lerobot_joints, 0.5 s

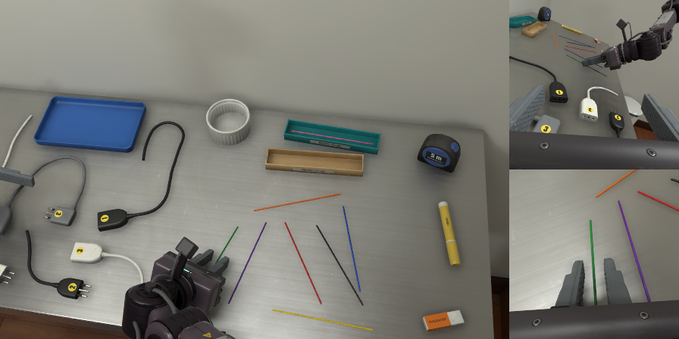R joints 50 77 -96 136 10 -71 -85, 435 -267 16, 72 -23 -66, -31 -95 0, 22. L joints 40 63 -57 101 -36 50 -121, 448 94 117, -5 -99 -13, -95 1 31, 110. Torso joints 653. Camera 63 -484 916, 53 17 -83, 18 -98 -8
{"right_j1.pos": 50.4, "right_j2.pos": 77.2, "right_j3.pos": -96.2, "right_j4.pos": 135.5, "right_j5.pos": 9.7, "right_j6.pos": -71.5, "right_j7.pos": -84.8, "right_grip.pos": 20, "left_j1.pos": 39.9, "left_j2.pos": 62.7, "left_j3.pos": -56.6, "left_j4.pos": 101.2, "left_j5.pos": -36.4, "left_j6.pos": 49.6, "left_j7.pos": -121.4, "left_grip.pos": 100, "t1.pos": 652.9}

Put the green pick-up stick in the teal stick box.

{"right_j1.pos": 53.9, "right_j2.pos": 76.4, "right_j3.pos": -101.9, "right_j4.pos": 135.1, "right_j5.pos": 16.3, "right_j6.pos": -71.6, "right_j7.pos": -89.3, "right_grip.pos": 0, "left_j1.pos": 39.9, "left_j2.pos": 62.7, "left_j3.pos": -56.6, "left_j4.pos": 101.1, "left_j5.pos": -36.4, "left_j6.pos": 49.7, "left_j7.pos": -121.4, "left_grip.pos": 100, "t1.pos": 652.8}
